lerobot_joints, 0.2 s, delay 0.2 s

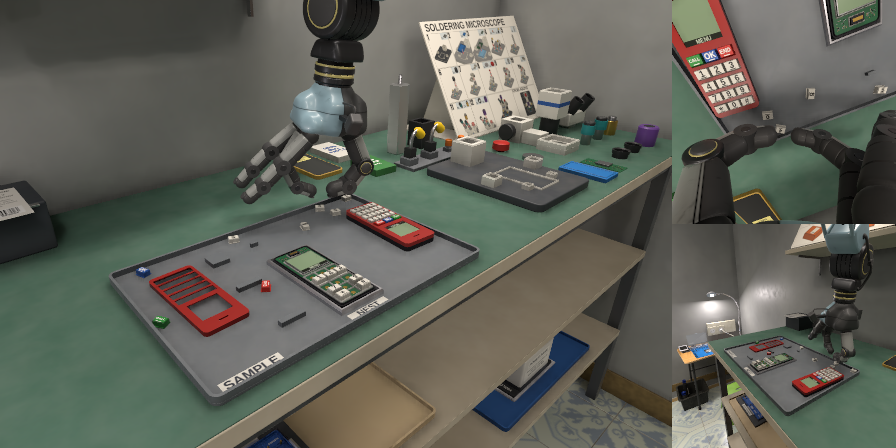R joints 79 90 42 78 -68 40 -59, 528 -534 39, 8 9 -99, 69 72 12, 16, tips 0 -21 158, 30 122 160, 0 19 161, -30 124 157. Torso joints 848. Camera 170 102 345, 41 -80 -44, -89 -46 0
{"j1.pos": 78.6, "j2.pos": 89.6, "j3.pos": 42.3, "j4.pos": 78.5, "j5.pos": -68.0, "j6.pos": 40.0, "j7.pos": -58.8, "grip.pos": 11, "thumb_x.pos": 0.0, "thumb_y.pos": -20.7, "thumb_z.pos": 158.2, "index_x.pos": 30.3, "index_y.pos": 121.9, "index_z.pos": 159.5, "middle_x.pos": 0.0, "middle_y.pos": 18.6, "middle_z.pos": 160.7, "ring_x.pos": -30.3, "ring_y.pos": 124.3, "ring_z.pos": 157.0, "t1.pos": 848.4}

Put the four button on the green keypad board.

{"j1.pos": 78.6, "j2.pos": 92.6, "j3.pos": 43.8, "j4.pos": 74.1, "j5.pos": -66.9, "j6.pos": 41.3, "j7.pos": -66.8, "grip.pos": 11, "thumb_x.pos": 0.0, "thumb_y.pos": -20.9, "thumb_z.pos": 158.3, "index_x.pos": 30.3, "index_y.pos": 125.1, "index_z.pos": 156.4, "middle_x.pos": 0.0, "middle_y.pos": 18.7, "middle_z.pos": 160.6, "ring_x.pos": -30.3, "ring_y.pos": 124.4, "ring_z.pos": 156.9, "t1.pos": 848.6}
